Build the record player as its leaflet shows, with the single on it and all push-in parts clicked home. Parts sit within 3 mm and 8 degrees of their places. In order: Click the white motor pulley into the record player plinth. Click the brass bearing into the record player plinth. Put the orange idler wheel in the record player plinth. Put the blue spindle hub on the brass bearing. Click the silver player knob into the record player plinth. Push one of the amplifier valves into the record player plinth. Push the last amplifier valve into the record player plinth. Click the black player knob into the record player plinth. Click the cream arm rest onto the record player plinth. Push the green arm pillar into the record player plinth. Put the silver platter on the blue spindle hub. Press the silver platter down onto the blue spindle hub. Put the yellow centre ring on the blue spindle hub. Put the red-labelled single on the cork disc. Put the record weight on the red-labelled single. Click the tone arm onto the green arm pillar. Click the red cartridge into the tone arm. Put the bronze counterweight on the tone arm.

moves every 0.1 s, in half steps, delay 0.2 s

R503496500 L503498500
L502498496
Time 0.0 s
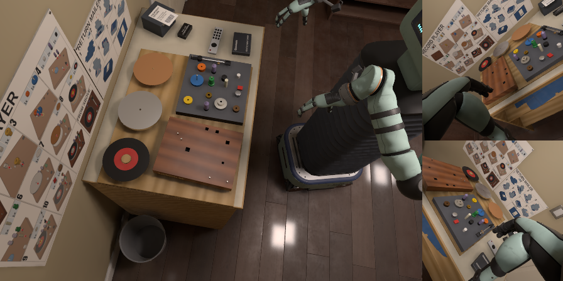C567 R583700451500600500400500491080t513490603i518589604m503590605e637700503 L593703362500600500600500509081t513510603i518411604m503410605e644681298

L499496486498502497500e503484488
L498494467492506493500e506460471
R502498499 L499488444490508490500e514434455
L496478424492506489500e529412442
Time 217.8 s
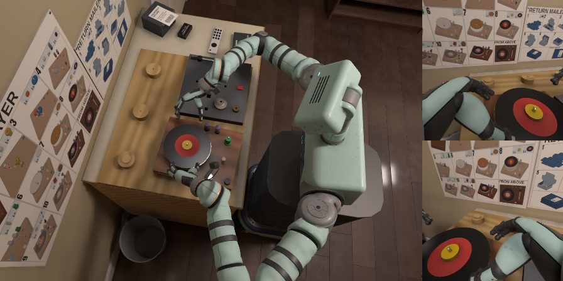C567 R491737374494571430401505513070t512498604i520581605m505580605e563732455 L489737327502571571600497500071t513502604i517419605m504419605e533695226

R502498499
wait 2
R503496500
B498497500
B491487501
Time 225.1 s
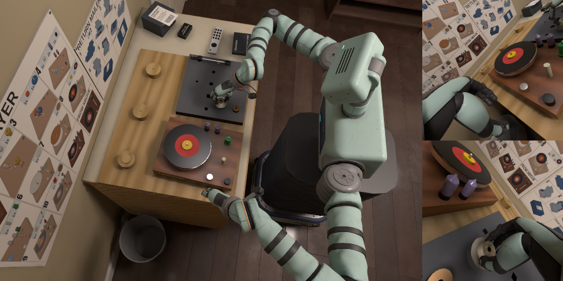C567 R522753401499600500401499490020t512523604i520556605m505555605e573720473 L516733298506599512588500453038t512486604i517435605m504436605e588684232

R497428490t502515496i499491498m500494498
R489446478
R477464465
R467480448i498490497
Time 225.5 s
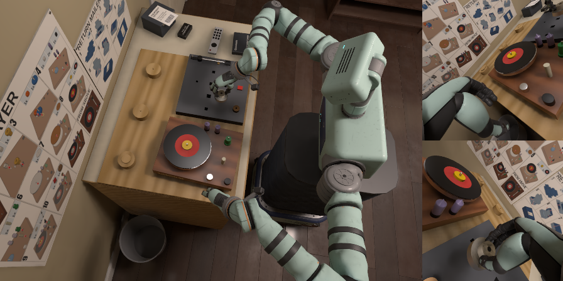C567 R521738400499600500401499490019t513524604i521556605m505555604e570709472 L516733298506599512588500453038t512486604i517435605m504436605e589684232

R458490432500500500500
R453496423e444510420
R448496416
R446496413
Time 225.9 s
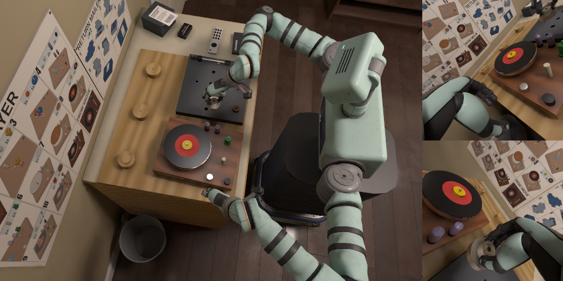C567 R513734387500600500401500490019t513524604i521556605m505555604e561706461 L516733298506599512588500453038t512486604i517435605m504436605e588684232

R448496412
R449498413
R448498416
R454498427
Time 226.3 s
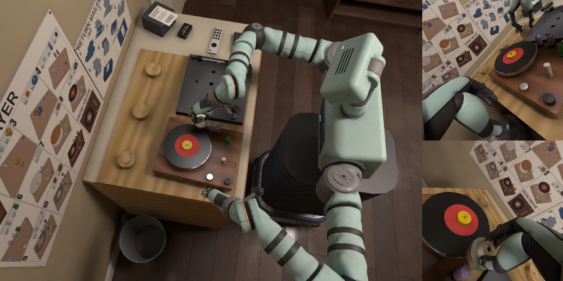C567 R501734368501600501401501490019t513524604i521556605m505555604e551706441 L516733298506599512588500453038t512486604i517435605m504436605e589685232

R465498446
R478506464
R487516479
R496516491
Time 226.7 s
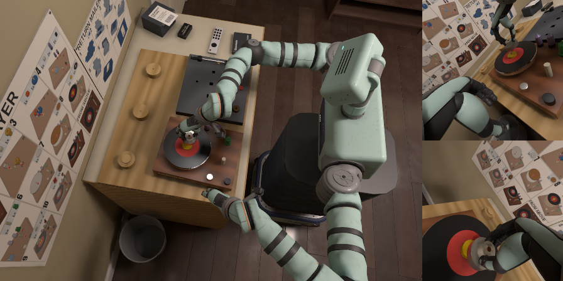C567 R491735353501600500401501490019t513524604i521556605m505555604e547706423 L516733298506599513588500453038t512486604i517435605m504436605e589685232

R499506498
hold
hold
hold
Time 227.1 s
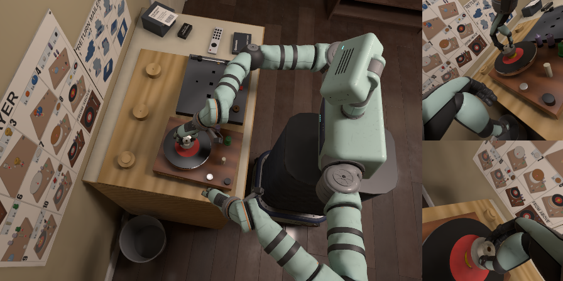C567 R490738351500600500401500490019t513524604i521556605m505555604e547708419 L516733298506599512588500453038t512486604i517435605m504436605e588685232

hold
hold
R504496502
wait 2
R504500502
R504504502
R504508502
R504510502
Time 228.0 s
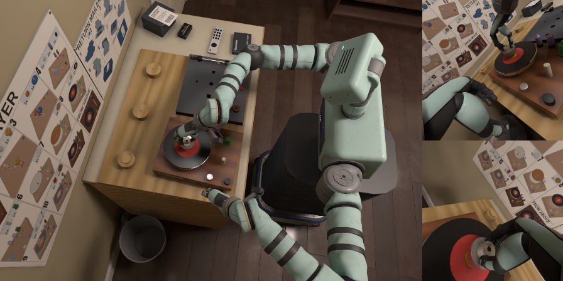C567 R490738351500600500401500490019t513524604i521556605m505555604e547708419 L516733298506599513588500453038t512486604i517435605m504436605e589685232

R504514502
R503514500
R503506500
hold
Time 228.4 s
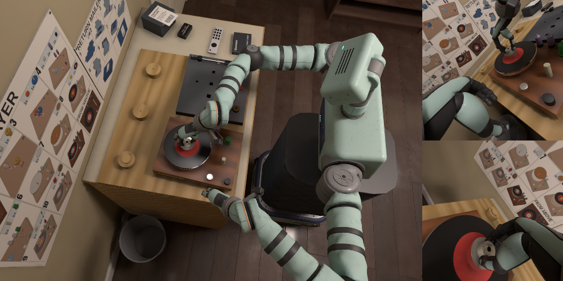C567 R490742351500600500401500490019t513524604i521556605m505555604e547710420 L516733298506599513588500453038t512486604i517435605m504436605e589685232

R504496502
hold
Rt501512497i499493498m500496499
Rt500504499i500498499m500499499
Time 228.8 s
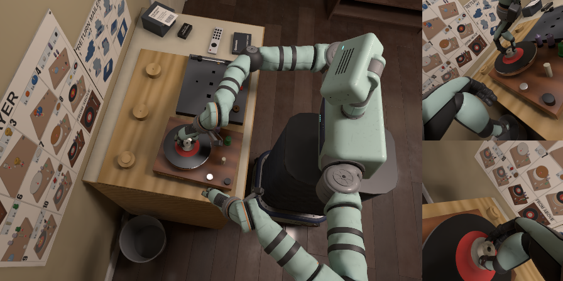C567 R490743350500600500401500490019t512524604i521556605m505555604e547711419 L516733298506599513588500453038t512486604i517435605m504436605e589685232

Rt500499500i500501500m500501500
Rt500499500i500501500m500501500
Rt500498500i500502500m500502500
Rt500498500i500502500m500502500
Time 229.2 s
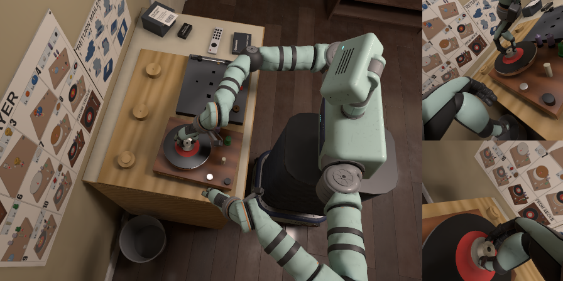C567 R490743351500600500401500490022t512522604i521558605m505556605e547711420 L516733298506599513588500453038t512486604i517435605m504436605e589685232

Rt500495500i500505500m500505500
Ri499504500
Rt501496500m500504500
hold
hold
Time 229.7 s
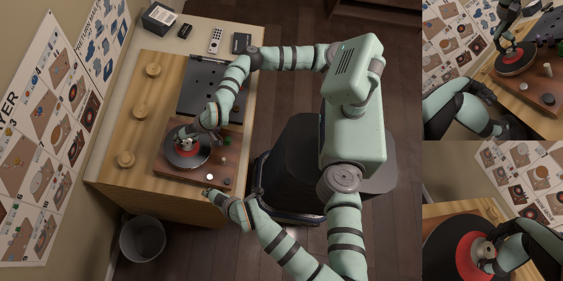C567 R490743351500600500401500490031t512518604i520562605m505561605e547711419 L516733298506599513588500453038t512486604i517435605m504436605e588685232

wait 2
R502482503
R504468505
R505464516500494500500
R505466531500488500500
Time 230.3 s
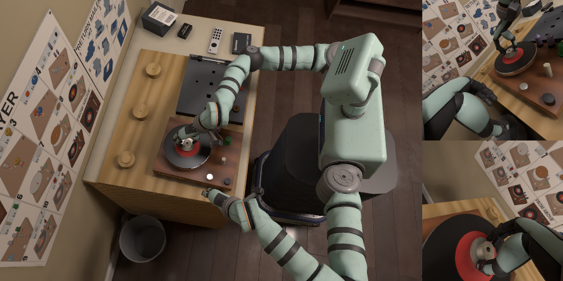C567 R490742351500600500401500490034t513516604i520563605m505562605e547710419 L516733298506599513588500453038t512486604i517435605m504436605e588685232

R507478550500480500500
R509490566500474500500
R508496578500468500500
R508496586500464500500
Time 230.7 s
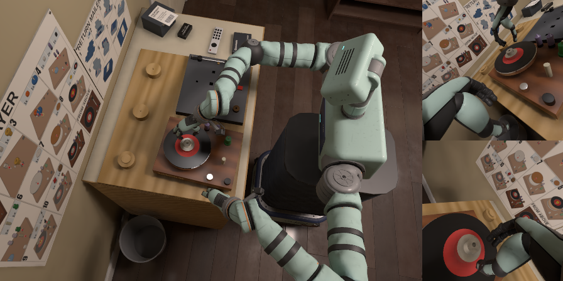C567 R491736357500600500402500481034t513516604i520563605m505562605e548709427 L516733298506599513588500453038t512486604i517435605m504436605e588685232

R511498589499464498500
R511498589500464497500
R509496590502464499500
R509496590500464500500
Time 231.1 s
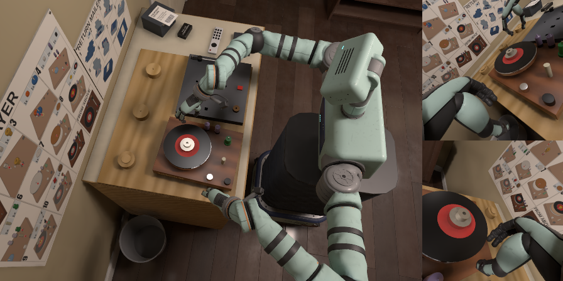C567 R492736375499600500410499456034t513516604i520563605m505562605e552714445 L516733298506599513588500453038t512486604i517435605m504436605e589685232

R511498589500462500500
R511498589500462500500
R511498589502464499500
R509498590502464499500e519512523
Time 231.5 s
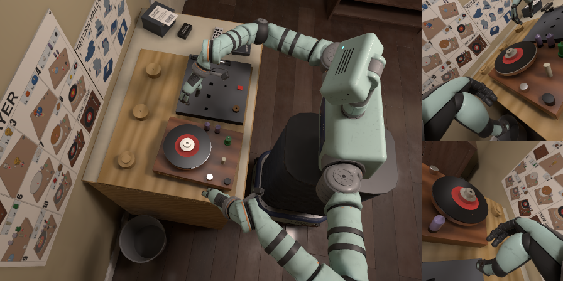C567 R493736395500600500426499433034t513516604i520563605m505562605e560718459 L516733298506599513588500453038t512486604i517435605m504436605e589685232

R508498588500462500500
R509498587500462500500
R511496589502464499500
R511496589502464499500
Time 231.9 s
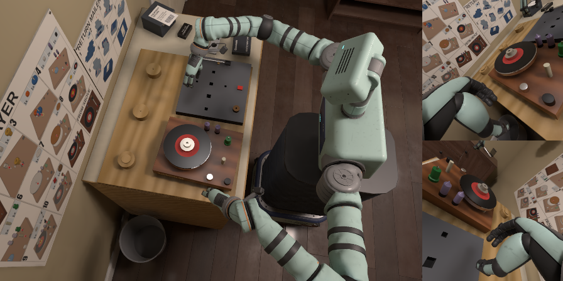C567 R495736414500600499448499415034t513516604i520563605m505562605e565720466 L516733298506599513588500453038t512486604i517435605m504436605e589685232

R509498587502462499500
R509498587503464500500
R509496587503464500500
R510498585502464499500
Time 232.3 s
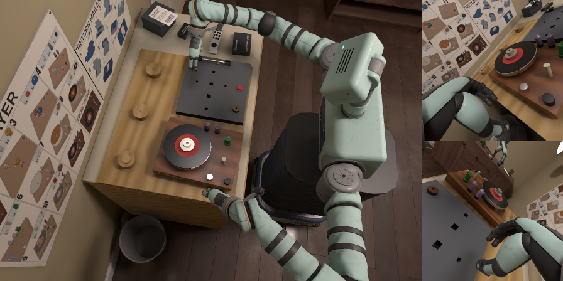C567 R497736434500600499474499403034t513516604i520563605m505562605e567717468 L516733298506599512588500453038t512486604i517435605m504436605e589685232

R509502573502468499500
R508510558503474500500
R506530542503482500500
R505548526504490499500
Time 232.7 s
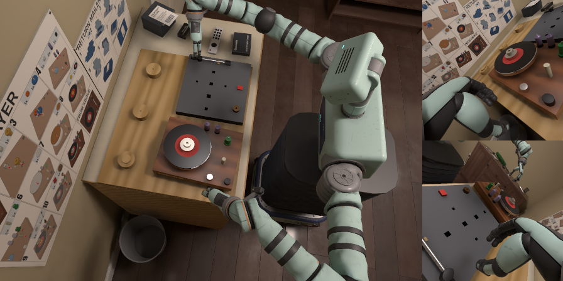C567 R498736452500600498500498400034t513516604i520563605m505562605e564711465 L516733298506599512588500453038t512486604i517435605m504436605e589685232

R505550511
R505542504502498499500
R504522499
hold
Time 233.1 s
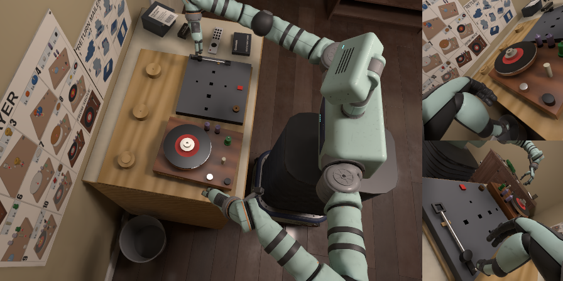C567 R498746459500600500510500400034t513516604i520563605m505562605e562713462 L516733298506599512588500453038t512486604i517435605m504436605e589685232

hold
hold
hold
hold
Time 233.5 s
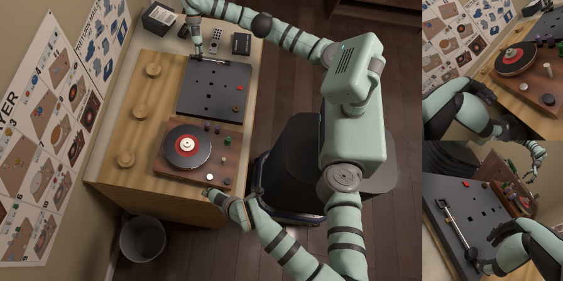C567 R498749459500600500510500401034t513516604i520563605m505562605e562714462 L516733298506599512588500453038t512486604i517435605m504436605e589685232

hold
R505498496
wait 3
R510508497501502502500
R516520495
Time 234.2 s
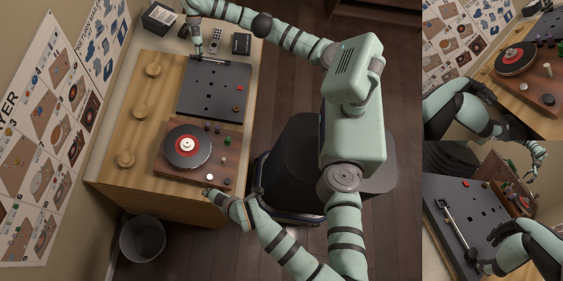C567 R498749459500600500510500401034t513516604i520563605m505562605e562714462 L516733298506599512588500453038t512486604i517435605m504436605e589685232

R516528498
R509530498498502501500
R504528499
R503524500500500500500
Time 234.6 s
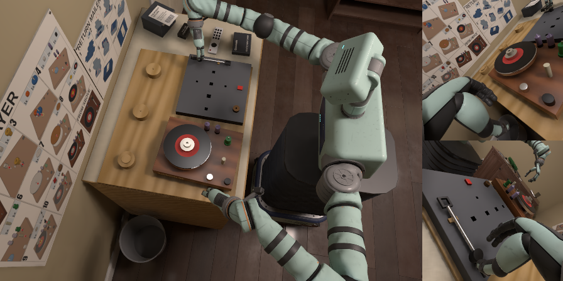C567 R500753458500600500509500400034t513516604i520563605m505562605e565719466 L516733298506599512588500453038t512486604i517435605m504436605e589685232

R503512500
hold
hold
Rt500503500i500497500m500498500 Lt500499500i500501500m500501500
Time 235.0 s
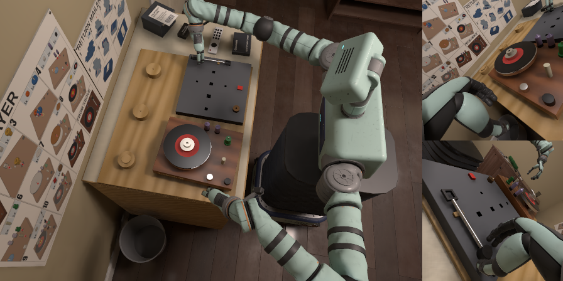C567 R500759458500600500509500400034t513516604i520563605m505562605e566722466 L516733298506599512588500453038t512486604i517435605m504436605e589685232

Rt500505500i500495500m500496500 Lt500496500i500502500
Rt500505500i500495500 Lt500499500i500501500
Rt500504500i500495500m500496500
Rt500504500i500495500m500496500
Rt500504500i500495500m500496500
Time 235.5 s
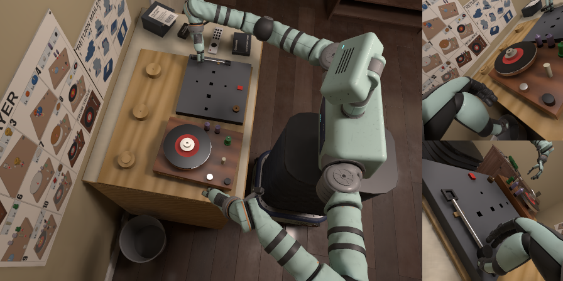C567 R500759458500600500509500400026t513520604i520559605m505559605e566722466 L516733298506599512588500453035t513484604i517437605m504436605e589685232

Rt500504500i500495500m500496500
Rt500499500i500495500m500496500
Ri500499500m500496501
Rm500496501
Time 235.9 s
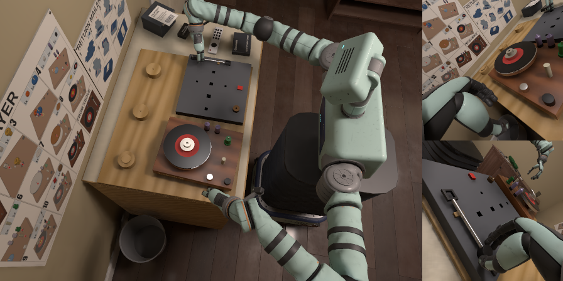C567 R500759458500600500509500400018t513523605i520553606m505555605e566722466 L516733298506599512588500453036t512485604i517437605m504436605e589685232

Rm500495500
Rt500506499i499496499m500499499
Rt500511498i499494499m500497498
Rt501511497i499494498
R504494499t501511498m500496498
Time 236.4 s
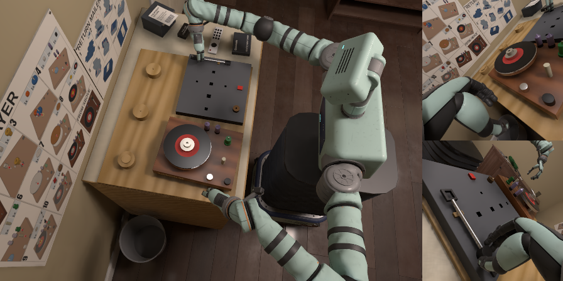C567 R500759458500600500509500400017t513522605i520552605m505551606e566722466 L516733298506599512588500453036t512485604i517437605m504436605e589685232

R504482499i499494499m500495498
R503466500i499494499
R502444499
R503426498
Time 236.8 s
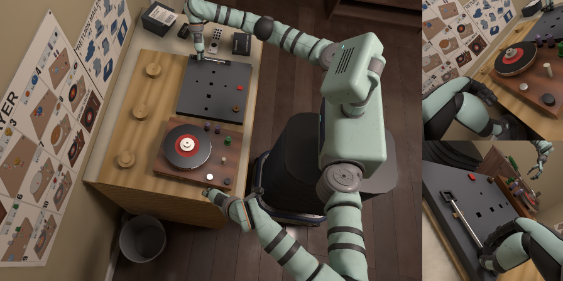C567 R500757458500600500509500400015t513524605i520551605m505551605e566722466 L516733298506599512588500453036t512485604i517437605m504436605e589685232

R505420496500502500500
R506422491500504500500
R511438475500510500500 L504498505
R515458457500520500500 L504498509
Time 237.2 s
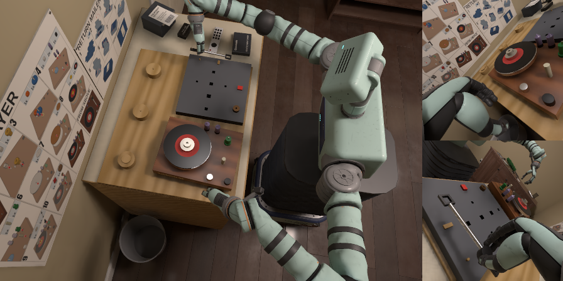C567 R500743458500600500508500400015t513523605i520551606m505551605e565714466 L516733298506599512588500453036t512485604i517437605m504436605e589685232

R517480443497528500500 L504496512
R522494432497532500500t501512496i499493497 L504496512
R523498423497536500500t501514496i499492497m500494497 L505498514
R524498421496538501500 L505500514
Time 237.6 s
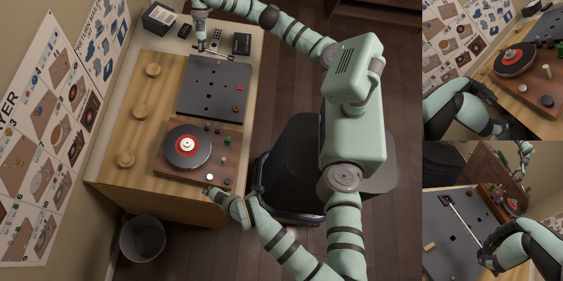C567 R503734449500600501494501400015t513523605i520551606m505551605e570713472 L516733300506599513588500453036t512485604i517437605m504436605e588685232

R524498418496538501500 L505498514
R524498418497538500500 L503498515
R524498418497538500500 L503498515
R524498418497538500500 L505498514
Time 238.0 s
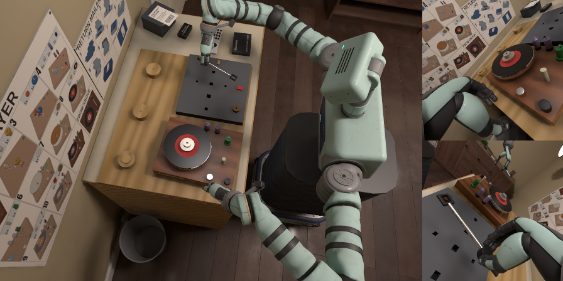C567 R508734432500600500467500406014t513524605i520550606m506551605e576718477 L517733303506599512588500453036t512485604i517437605m504436605e586685233

R522498419497536500500 L505498514
R522498419496536501500e485502486 L503498515
R525498419496538501500e479498481 L503498515
R525496419497538500500e471488477 L503498515
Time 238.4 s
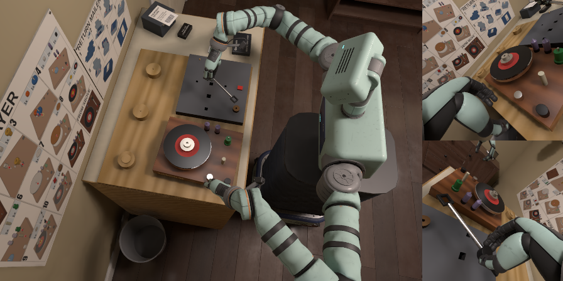C567 R513734414500600499441500419014t513524605i520550606m506551605e577718477 L517733306506599512588500453036t512485604i517437605m504436605e583685233

R524496421497538500500e462482468 L506498515
R522496419497538500500 L505498514500502500500
R524496418497538500500 L503498515
R525496419497538500500 L503498515
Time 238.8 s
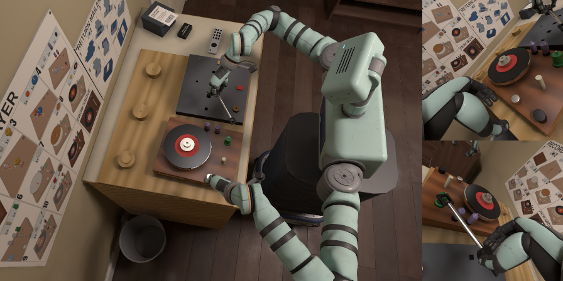C567 R518734396500600498421499439014t513524605i521550606m506551605e571715472 L518734309506599512588500453036t512485604i517437605m504436605e581685234

R524496421497538500500 L505498514
R524496421497538500500 L506498515
R523496423497536500500 L506498515
R523498426497536500500 L505498514
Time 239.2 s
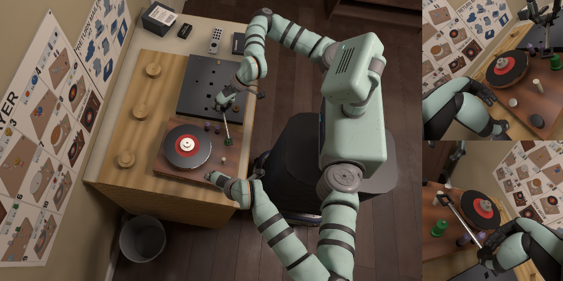C567 R522734378499600497407498465014t513524605i520550606m506551605e560707459 L518734312507599512588500452036t512485604i517437605m504436605e578685235

R521506437497530500500e471472420 L504498512
R518514450497524500500 L504496512
R510526470497516500500
R508532487 L502496506
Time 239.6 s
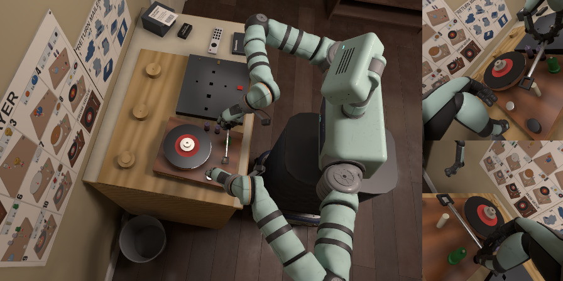C567 R527735362499600496401498490014t513524605i520550606m506551605e551697441 L518734315507599512588500452036t512485604i517437605m504436605e576685236

R505520496500502500500t502512497i498493498m499495498
Rt502510497i499494498m499496498
hold
Ri499494498m500496499
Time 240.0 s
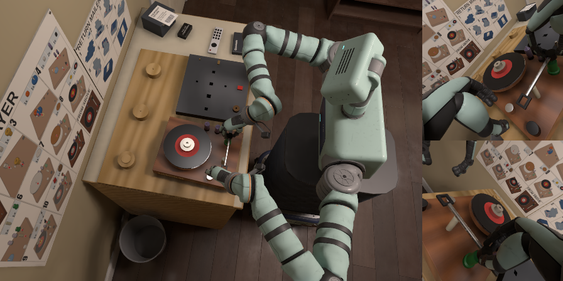C567 R528741357499600496400499497014t513524605i520550606m505551605e550698435 L518734316507599512588500452036t512485604i517437605m504436605e575685236

hold
hold
R502498503
R501498504
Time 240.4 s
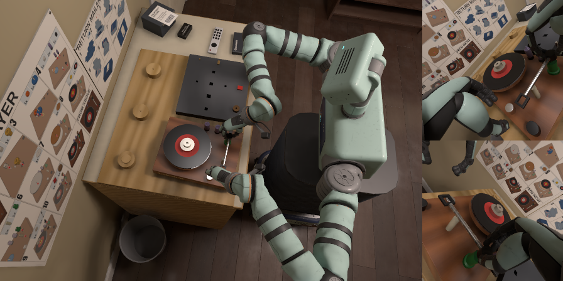C567 R528741357499600496400499497014t514524604i521550606m505551605e550698435 L519734316506599512588500452036t512485604i517437605m504436605e575685236

hold
hold
hold
R501496502496500501500
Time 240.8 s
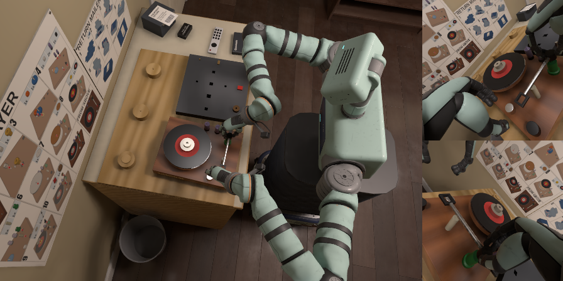C567 R528741358499600496400499497014t514524604i520550606m505551605e550698435 L518734316507599512588500452036t512485604i517437605m504436605e575685236

R500498503493500500500
R501498504493500500500
R501498504493502500500
hold
